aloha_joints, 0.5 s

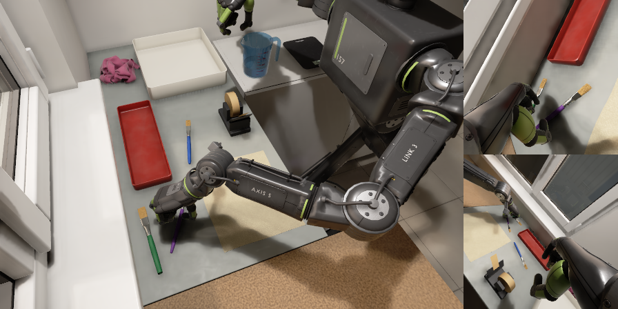R joints 96 64 -55 138 87 -91 55, 355 -184 303, 9 2 -100, 94 33 9, 20, tips 17 22 106, 17 72 108, 6 43 74, -10 40 66, -22 39 59. L joints 71 31 -78 78 50 -57 21, 632 141 36, 10 18 -98, -88 47 0, 20, tips 17 -22 106, 17 -72 107, 7 -44 74, -10 -40 66, -22 -39 59. Torso joints 435. Base. Camera 638 548 743, -23 -60 -77, -94 35 1
[1.232, 0.541, -1.356, 1.366, 0.868, -0.991, 0.364, 0.21, 0.017, -0.022, 0.106, 0.017, -0.072, 0.107, 0.007, -0.044, 0.074, -0.010, -0.040, 0.066, -0.022, -0.039, 0.059, 1.682, 1.117, -0.960, 2.414, 1.526, -1.588, 0.952, 0.21, 0.017, 0.022, 0.106, 0.017, 0.072, 0.108, 0.006, 0.043, 0.074, -0.010, 0.040, 0.066, -0.022, 0.039, 0.059, 0.435, 0.000, 0.000, 0.000]

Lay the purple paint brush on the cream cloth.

[1.208, 0.525, -1.390, 1.323, 0.840, -0.941, 0.394, 0.21, 0.017, -0.022, 0.106, 0.016, -0.072, 0.107, 0.007, -0.044, 0.073, -0.010, -0.040, 0.066, -0.021, -0.039, 0.059, 1.681, 1.117, -0.960, 2.414, 1.524, -1.587, 0.952, 0.21, 0.017, 0.022, 0.106, 0.016, 0.071, 0.108, 0.006, 0.043, 0.074, -0.010, 0.040, 0.066, -0.021, 0.039, 0.060, 0.436, 0.000, 0.000, 0.000]
